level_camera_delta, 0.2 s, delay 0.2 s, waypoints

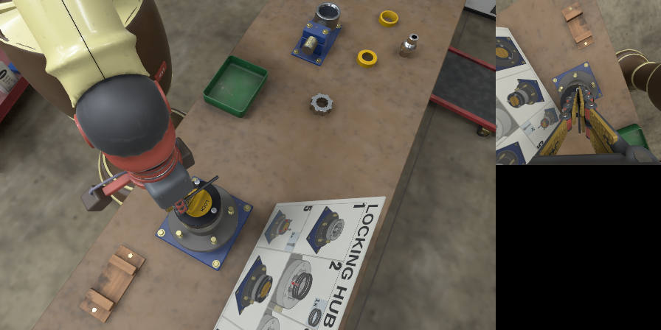R -114 545 168, 0 100 -1, -62 1 78, 4. Camera 726, 1 91 40, 100 -1 0

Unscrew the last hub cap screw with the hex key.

R496500502501408501496
